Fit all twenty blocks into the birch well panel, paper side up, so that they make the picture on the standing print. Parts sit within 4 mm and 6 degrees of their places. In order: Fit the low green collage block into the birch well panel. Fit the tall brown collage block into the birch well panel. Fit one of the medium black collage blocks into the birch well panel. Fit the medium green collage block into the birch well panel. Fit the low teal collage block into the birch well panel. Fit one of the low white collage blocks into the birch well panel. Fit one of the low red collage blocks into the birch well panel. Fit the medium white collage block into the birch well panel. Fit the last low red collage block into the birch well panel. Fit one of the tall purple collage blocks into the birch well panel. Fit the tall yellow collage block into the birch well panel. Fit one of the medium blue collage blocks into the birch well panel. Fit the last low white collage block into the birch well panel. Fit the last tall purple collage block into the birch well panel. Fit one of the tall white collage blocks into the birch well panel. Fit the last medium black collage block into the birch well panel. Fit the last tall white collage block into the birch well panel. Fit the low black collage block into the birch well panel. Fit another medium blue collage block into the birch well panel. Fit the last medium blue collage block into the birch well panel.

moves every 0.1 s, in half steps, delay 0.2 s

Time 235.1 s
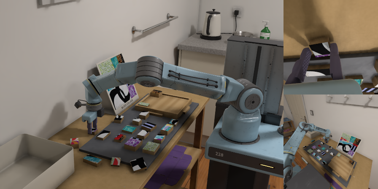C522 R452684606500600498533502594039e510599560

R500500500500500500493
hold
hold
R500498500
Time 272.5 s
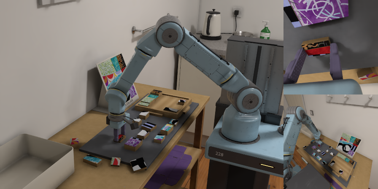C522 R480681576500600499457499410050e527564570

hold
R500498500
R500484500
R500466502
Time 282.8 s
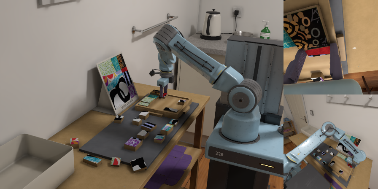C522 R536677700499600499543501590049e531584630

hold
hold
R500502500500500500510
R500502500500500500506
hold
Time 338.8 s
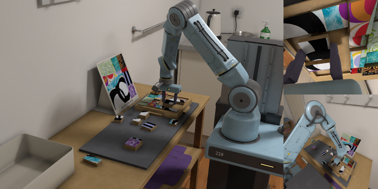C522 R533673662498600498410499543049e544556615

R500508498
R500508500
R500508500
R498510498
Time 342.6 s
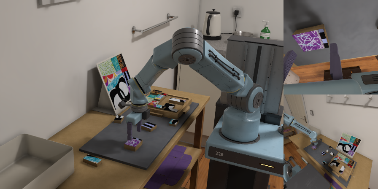C522 R501673577500600499545501589072e538569529

hold
hold
R500512500
R500522500
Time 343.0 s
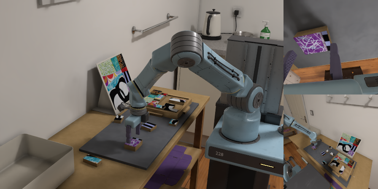C522 R501675577500600499544501590072e538569529

R500524500
R500520500
R500514500
R500506500500500500490
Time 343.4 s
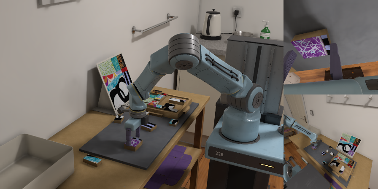C522 R501678577500600499544501590072e536572529

hold
hold
hold
hold
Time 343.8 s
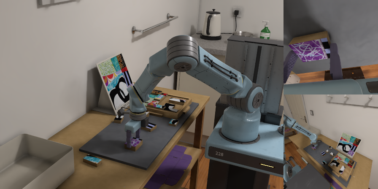C522 R501680577500600499544501590067e535573529

hold
R500500500500500500490
hold
R500498500
R500484500
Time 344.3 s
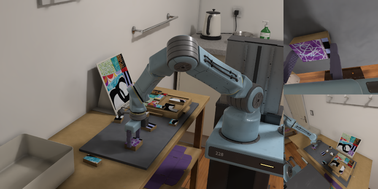C522 R501680577500600499544501590066e535573529

R500466502500498500500
R504446508498494500500
R512434522498488500500
R527446558500474500500
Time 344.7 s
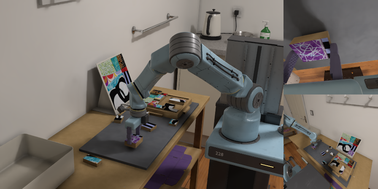C522 R501673577500600498542501591066e539568530

R541470592502462500500
R547488610500454500500
R551496612500450500500
R551498612500450500500
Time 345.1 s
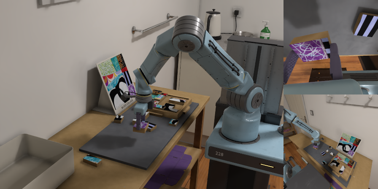C522 R508665595500600498517502598066e540557546

R551498612500450500500
R551498614500448500500e503478620
R551500614500448500500e509484618
R551500612500450500500e513490612
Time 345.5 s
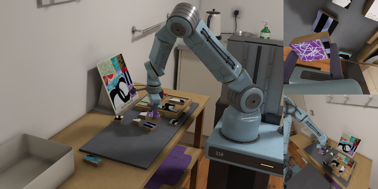C522 R519665620499600498479501598066e539551571

R551498612502450500500
R551498612502448500500
R551498614500448500500
R551498614500450500500
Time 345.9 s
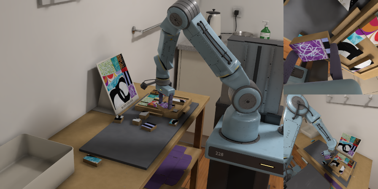C522 R530665645499600499443500582066e542550595

R551500612502450500500
R551500610502452498500
R549502606500458498500
R543506590500474500500
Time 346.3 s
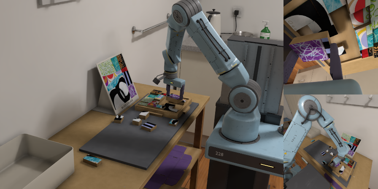C522 R541664670499600499417499555066e549552616

R535512572500486500500
R522518544
R512520524
R504512510502500500500
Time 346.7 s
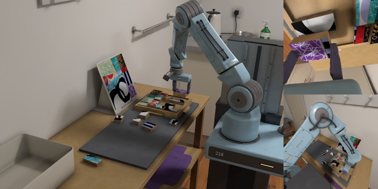C522 R548666685499600499410500543066e552556627

hold
hold
R500500498
hold
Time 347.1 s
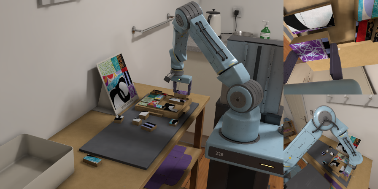C522 R549669687499600499410499543066e552559630

R500502498
R500506496498500502500
R500508496
R500508500
R500508500
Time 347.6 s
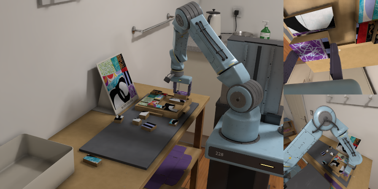C522 R549670686498600499410499543066e553559631

R500508500
R500508500
R500510500
R500510500
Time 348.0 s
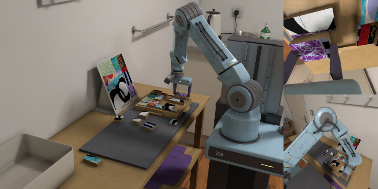C522 R549672686498600499410499543066e552560632

R500508500
R500508500
R502508498
R502508498
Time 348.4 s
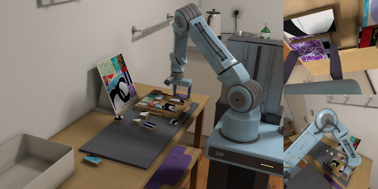C522 R549674686498600499410499543066e552561633

hold
hold
R500502500500498500510
hold
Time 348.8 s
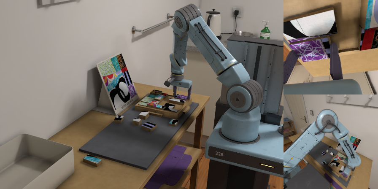C522 R549675686498600499410499543066e552562633

hold
hold
hold
R498496502
R498492502
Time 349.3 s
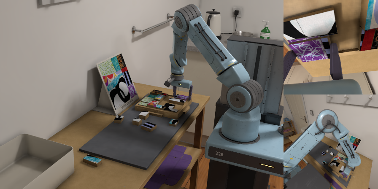C522 R549675686498600499409499542072e552562633

R498480502
R496468496
R478468478
R456476458500500500468
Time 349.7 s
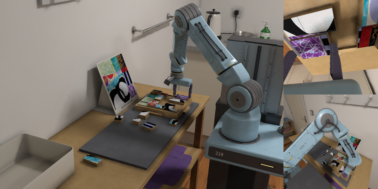C522 R549671686498600499409499543072e552559631

R435486437
R425494425
R419498421
R417500419
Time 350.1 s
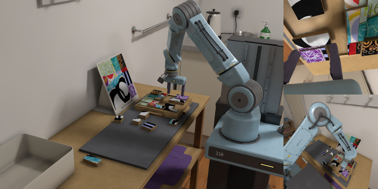C522 R536667674498600499409499542050e547556619

R419500417500498498500
R419500419e471500436
R417502419500498500500
R423506427
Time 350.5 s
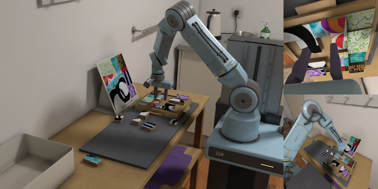C522 R519667655500600499409500542040e539556605

R439518439
R454528456
R474532476
R488526490
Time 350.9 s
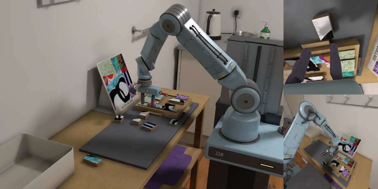C522 R505671642500600499409500542040e533559595

R498516498
hold
hold
hold
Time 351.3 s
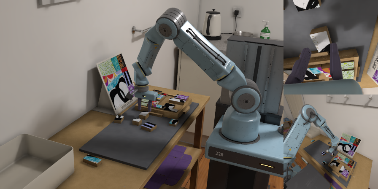C522 R504674641499600498409500541040e531561595

R500510500502498500500
R500522500
R500526500
R502522502
R500512500
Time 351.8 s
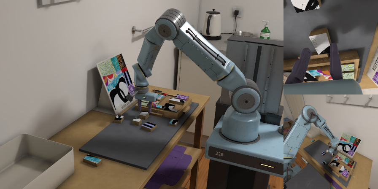C522 R504677641499600499409500541040e529563596

R500504500500498500488
hold
hold
hold
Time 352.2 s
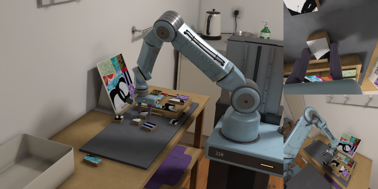C522 R504680641499600499408500540037e529564597

hold
hold
R500500500500500500490
hold
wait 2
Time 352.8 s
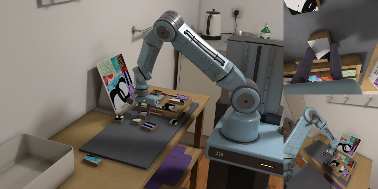C522 R504680641499600499408500540032e529564597

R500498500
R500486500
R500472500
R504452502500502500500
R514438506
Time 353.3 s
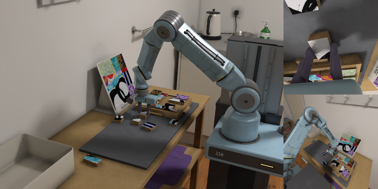C522 R504678641499600499408500540032e530562596

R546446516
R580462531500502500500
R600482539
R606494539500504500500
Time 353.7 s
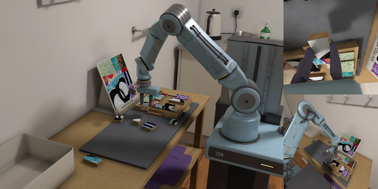C522 R510666643499600499409500541033e538554596

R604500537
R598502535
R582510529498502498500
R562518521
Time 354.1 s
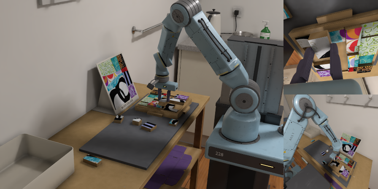C522 R530665651499600500410499543032e546549603

R538522512
R520522506
R506514502
R502504500
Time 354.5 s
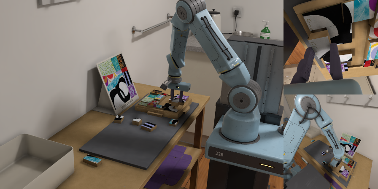C522 R545669656499600499410500543032e551549613

hold
hold
hold
R500502500500500502500
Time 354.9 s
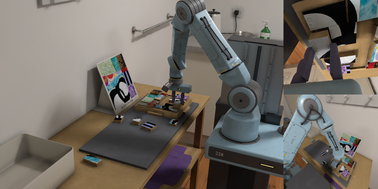C522 R545670656500600499410500543032e551550613

R500506498500500504500
R502506498
R502504500
R500506500
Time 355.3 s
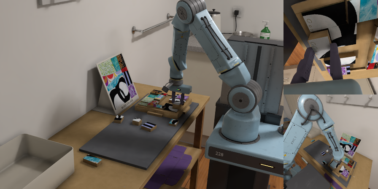C522 R545671656498600499410498543032e552550615

R498508500
R498510500
R500510500
R500510498
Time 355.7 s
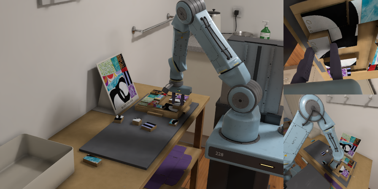C522 R545672656498600499410498543032e551550616

R498508496
R498506496
R500504498
R500504500498500500500
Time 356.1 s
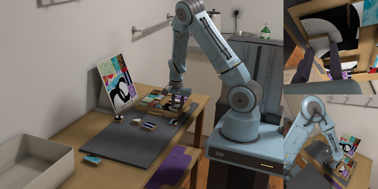C522 R545674656498600499410498544032e551551617

hold
hold
R500500500
hold
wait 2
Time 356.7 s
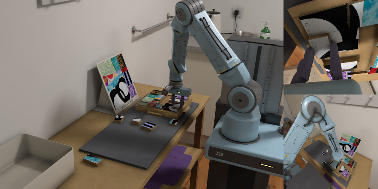C522 R545674656498600498410499544032e551551617

R500500500500500500510
R500500500500500500506
hold
hold
hold
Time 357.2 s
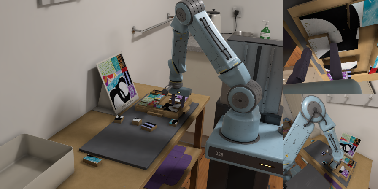C522 R545674656498600498410499544038e551551617

hold
R498498500
R496486500
R496470498500502500500
R472466486500516500500
R442474472500532500519
R414488455500550500500
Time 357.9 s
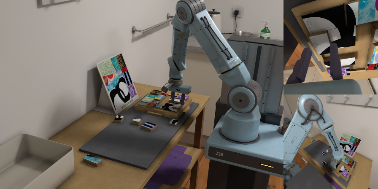C522 R542669655498600498412499548038e550549611

R400496447500568498500
R390498449500576498500
R384500453500578500500
R386502461500578500500
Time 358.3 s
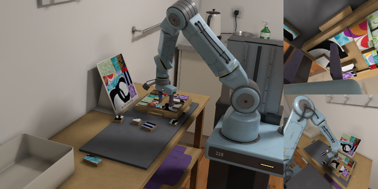C522 R521667644499600499443501582057e537554592

R382502467500580500500e441562431
R380504475500578500500
R386506483500572500500
R402520487500552500500
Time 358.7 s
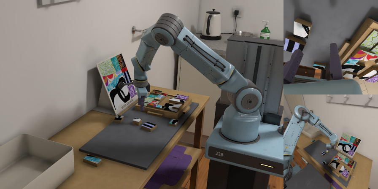C522 R499667637500600499492501600057e526564579

R428534491500528502500
R460538500500512502500
R484534502
R496520504
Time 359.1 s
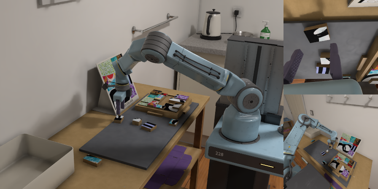C522 R480673633500600498525502597057e515581573

R500508502
hold
hold
R502510500
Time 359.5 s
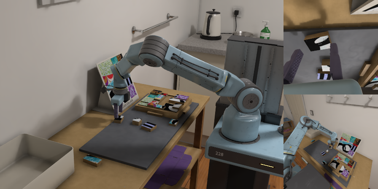C522 R479676634500600498526502597057e515583573

R502522498
R502526498
R500522500
R500512500
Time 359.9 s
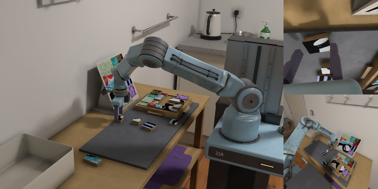C522 R480680633500600498525502597057e514585573

R500504500500500500488
R500500500
hold
hold
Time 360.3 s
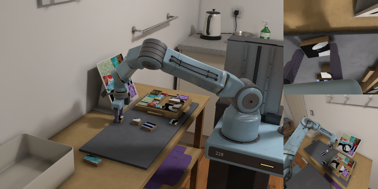C522 R480681633500600498526502597050e513586574

hold
hold
R500500500500500500490
hold
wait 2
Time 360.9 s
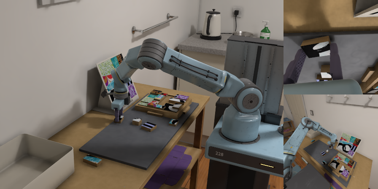C522 R480681633500600498526502597049e513586574

R500498500
R500486500
R500470500500498500500
R504448502500490500500
R514434508500480500500
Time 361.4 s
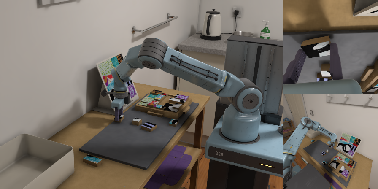C522 R480678633499600498525502597049e514584573

R546440524500462500500
R580458543500444500500
R598478551500436500500
R606492553500434500500
